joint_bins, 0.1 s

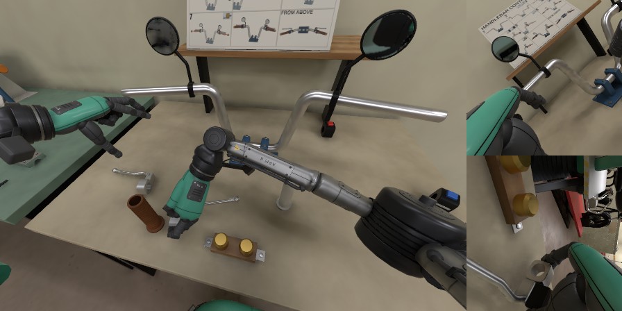R joints 73 -1 -75 82 -78 81 49, 328 222 59, 0 66 -75, -97 -18 -16, 73, tips 16 5 124, 24 96 127, 6 91 125, -10 43 56, -22 42 51. L joints 80 125 -71 138 118 -18 -20, 423 351 220, 44 -16 -88, -83 30 -47, 96, tips 15 10 124, 24 -103 125, 7 -103 125, -10 -40 66, -22 -39 60. Torso joints 192. Base. Head 14 34. Camera 168 22 460, 68 20 -71, 24 -97 -5

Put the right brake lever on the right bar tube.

138 131 132 136 132 134 144 154 128 128 128 128 128 128 128 128 128 128 128 128 128 128 128 128 128 128 128 128 128 128 255 128 128 128 128 128 128 128 128 128 128 128 128 128 128 128 128 128 128 128 128 128
